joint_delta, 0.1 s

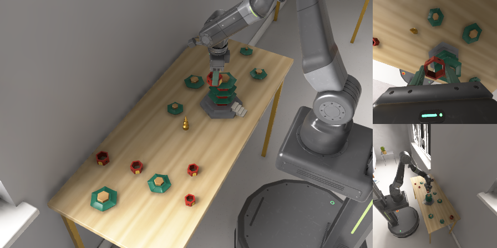R joints 0 35 101 1 44 -28, 482 -63 887, 1 1 -100, 46 -89 0, 49. Torso joints 441. Base. Camera 59 966 1852, 31 -60 -74, -89 -47 0

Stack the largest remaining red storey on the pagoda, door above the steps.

R550493501491508446492
